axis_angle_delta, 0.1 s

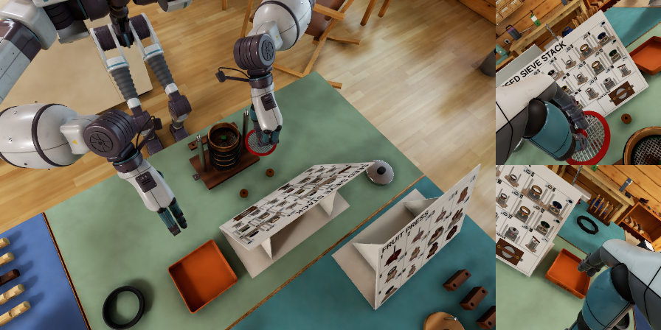R 831 -160 192, 0 0 -100, 100 7 0, 119, tips 22 -14 152, 33 128 154, 9 130 154. L 777 178 205, 0 -1 -100, -100 1 0, 3, tips 21 -45 153, 34 -72 155, 9 -65 154. Base. Camera 1147 -133 937, -37 27 -89, 51 86 5

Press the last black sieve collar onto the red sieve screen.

right position: 2.5 -4.1 -2.4; rotation: -0.01 0.25 -0.97 0.4; thumb: 0.0 0.0 0.0; index: 0.0 0.2 0.0; middle: 0.0 0.0 0.0
left position: -2.2 -4.2 2.2; rotation: 0.20 0.00 0.98 2.5; gripper: 0.0; thumb: 0.3 -1.3 -0.4; index: -0.2 1.0 -0.3; middle: 0.0 0.2 -0.1
base: 0.0 0.0 0.0
